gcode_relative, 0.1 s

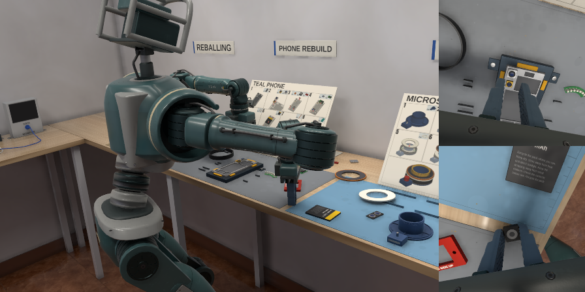R 357 -208 837, 1 -1 -100, -67 -75 0, 23. L 393 165 907, 0 -1 -100, 30 -95 0, 22. Base. Camera -275 -1151 1380, 38 87 -31, 90 -42 -8

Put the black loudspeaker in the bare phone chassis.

T1 G91 G1 X0.0 Y0.0 Z0.0 A0.0 B0.0 C0.0 S0.0
